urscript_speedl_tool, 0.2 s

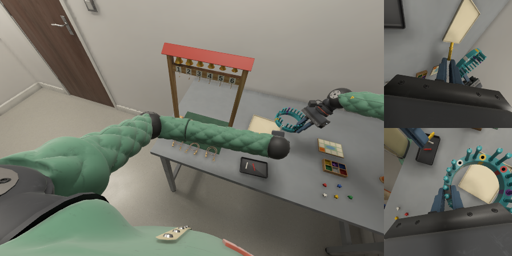R 525 659 512, -51 85 -14, -25 0 97, 17. L 404 661 440, 47 67 57, 6 -67 74, 7. Head 17 51. Camera 824, 0 78 62, 100 1 0

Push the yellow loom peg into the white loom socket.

speedl(in_tool([0.000, 0.000, 0.000, 0.00, 0.00, 0.00]), a=5) # right
rq_move(255) # right
speedl(in_tool([-0.043, 0.122, 0.005, -0.59, -0.39, -1.13]), a=5) # left
rq_move(255) # left
set_head([0.00, 0.00])
